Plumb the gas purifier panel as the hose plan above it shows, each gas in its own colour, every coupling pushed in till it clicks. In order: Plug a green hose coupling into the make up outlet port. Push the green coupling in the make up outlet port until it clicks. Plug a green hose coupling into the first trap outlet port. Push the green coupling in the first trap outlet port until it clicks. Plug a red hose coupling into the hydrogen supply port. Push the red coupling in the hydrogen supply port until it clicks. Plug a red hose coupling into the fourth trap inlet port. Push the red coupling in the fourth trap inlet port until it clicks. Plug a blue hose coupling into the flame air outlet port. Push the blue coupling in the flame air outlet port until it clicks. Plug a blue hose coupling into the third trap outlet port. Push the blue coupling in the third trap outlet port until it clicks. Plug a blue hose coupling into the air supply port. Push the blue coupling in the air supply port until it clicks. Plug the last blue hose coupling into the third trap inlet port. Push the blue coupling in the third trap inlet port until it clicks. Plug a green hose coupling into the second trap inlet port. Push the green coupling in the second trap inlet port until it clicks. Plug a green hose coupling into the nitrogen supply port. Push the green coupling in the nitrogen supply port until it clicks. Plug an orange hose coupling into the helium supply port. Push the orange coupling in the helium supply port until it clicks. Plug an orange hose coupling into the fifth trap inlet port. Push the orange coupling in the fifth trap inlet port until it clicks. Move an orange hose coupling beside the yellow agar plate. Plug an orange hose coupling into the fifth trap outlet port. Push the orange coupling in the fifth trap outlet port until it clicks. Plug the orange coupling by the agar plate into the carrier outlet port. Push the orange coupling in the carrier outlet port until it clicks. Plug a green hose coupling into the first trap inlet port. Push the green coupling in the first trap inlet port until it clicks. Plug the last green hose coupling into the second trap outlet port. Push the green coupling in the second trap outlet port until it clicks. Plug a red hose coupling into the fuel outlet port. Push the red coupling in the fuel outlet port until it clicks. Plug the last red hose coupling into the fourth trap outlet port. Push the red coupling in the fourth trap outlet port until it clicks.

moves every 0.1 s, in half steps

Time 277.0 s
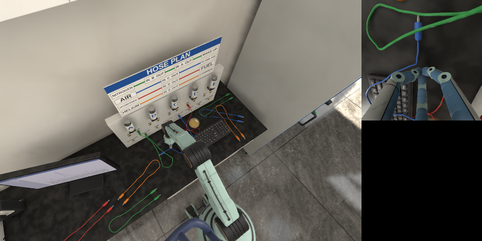C562 R484793357501600491489509599000t500493647i507504648m494505647e518678303

R530516542
R528514542
R526512542
R520510534
R512508524
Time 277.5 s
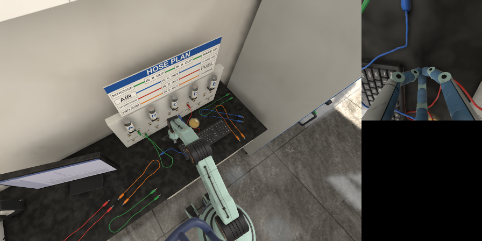C562 R490796367501600491489509599000t500493647i507504648m494505647e522684309

R506512510
R500514502t500504498
hold
hold
hold
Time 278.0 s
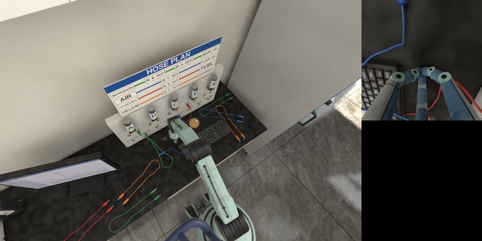C562 R491799368501600491489509599000t500493647i507504648m494505647e522686310

R502492496i494498497
R506480492500502500500t500498499i499501498m500500498
R506470488498504500500t500488499i508506499m491505499
R506464484494508502500t500483499i513509499m486507499
R506464484490514504500t500486500
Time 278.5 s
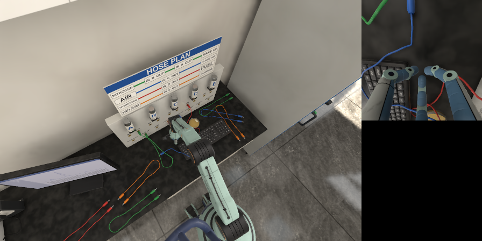C562 R492792365499599488493511599020t500481646i514510646m486509646e523681308

R506466486486520506500i508504500
R504470486482524508500t500498500
R502474484482526508500
R500478484482526508500t500501500
R500480486482526510500m501500500
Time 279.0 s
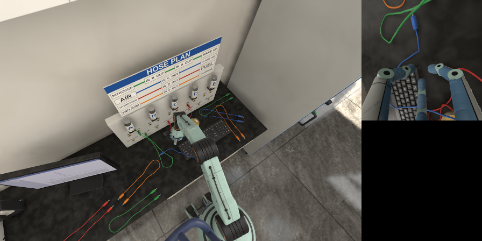C562 R492784360487596475515527595030t500477646i520512646m480512646e528678308

R498484488480526510500i499499500m501499500
R496488488480526508500
R494492488482526508500
R494494488482526510500
R492498488482526510500
